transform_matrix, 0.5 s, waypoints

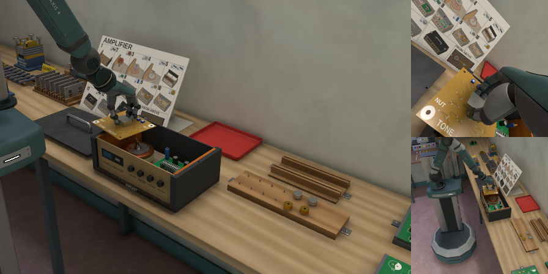R 59 473 154, 2 0 -100, 1 100 0, 25, tips 15 27 124, 22 67 125, 5 68 125. Base. Camera 1010 -189 722, -60 65 -48, 72 70 5
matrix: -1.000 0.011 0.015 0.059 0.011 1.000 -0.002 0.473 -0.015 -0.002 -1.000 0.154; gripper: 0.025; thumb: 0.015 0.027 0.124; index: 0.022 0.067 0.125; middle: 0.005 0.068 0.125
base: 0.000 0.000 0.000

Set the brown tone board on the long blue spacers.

matrix: -1.000 0.010 0.013 0.059 0.010 1.000 -0.002 0.474 -0.013 -0.002 -1.000 0.154; gripper: 0.011; thumb: 0.016 0.039 0.122; index: 0.021 0.060 0.123; middle: 0.005 0.063 0.124
base: 0.142 0.006 0.084
